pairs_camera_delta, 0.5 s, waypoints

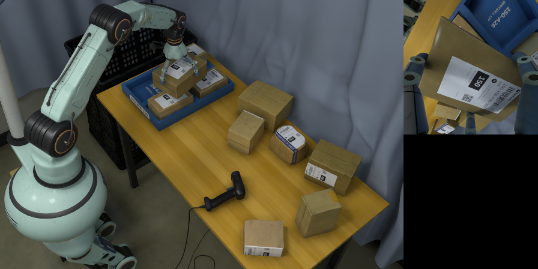R -103 -260 1854, 1 66 75, 63 -59 51, 142, tips 0 -84 145, 74 42 144, -74 42 145. Base. Camera 1467, -1 -65 -76

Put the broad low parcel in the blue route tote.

position x=-89 y=-27 z=+81 rotation rx=+0.5 ry=+6.0 rz=+6.4 grip=-4 thumb thumb_x=+0 thumb_y=+10 thumb_z=+3 index index_x=-18 index_y=-8 index_z=+6 middle middle_x=+19 middle_y=-9 middle_z=+7 | base forward=+0 left=+0 turn_left=+0.0
